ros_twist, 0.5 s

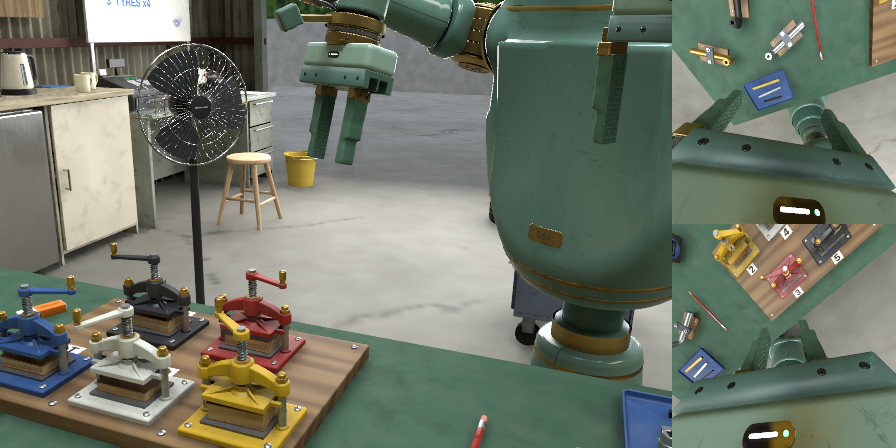R 510 -41 1110, 24 3 -97, 11 -99 -1, 40. L 419 311 1166, 0 0 -100, 0 -100 0, 110. Camera 928 579 1244, -54 -79 -29, -83 56 1

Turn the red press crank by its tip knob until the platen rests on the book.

right_twist: {linear: {x: 0.125, y: 0.055, z: -0.124}, angular: {x: 0.04, y: -0.34, z: 0.15}}
right_gripper: {position: 0.040}
left_twist: {linear: {x: 0.000, y: 0.000, z: 0.000}, angular: {x: 0.00, y: 0.00, z: 0.00}}
left_gripper: {position: 0.110}
